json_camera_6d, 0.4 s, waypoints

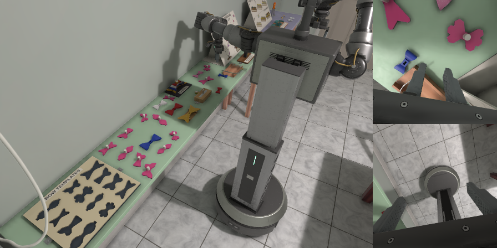R 779 -529 1562, 0 75 66, 81 39 -44, 110. L 239 -506 1989, 1 75 66, -8 -65 75, 32. Base. Camera 1953, 0 -75 -66
{"right": {"position": [0.779, -0.529, 1.562], "rotation": [0.590, -0.537, 0.603, 0.808, 0.390, -0.442], "gripper": 0.110}, "left": {"position": [0.239, -0.506, 1.989], "rotation": [-0.996, 0.063, -0.058, -0.085, -0.653, 0.752], "gripper": 0.032}, "base": [0.000, 0.000, 0.000]}

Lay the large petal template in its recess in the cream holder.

{"right": {"position": [0.779, -0.529, 1.562], "rotation": [0.590, -0.537, 0.603, 0.808, 0.390, -0.442], "gripper": 0.110}, "left": {"position": [0.179, -0.519, 2.047], "rotation": [-0.988, 0.105, -0.111, -0.153, -0.654, 0.741], "gripper": 0.032}, "base": [0.000, 0.000, 0.000]}
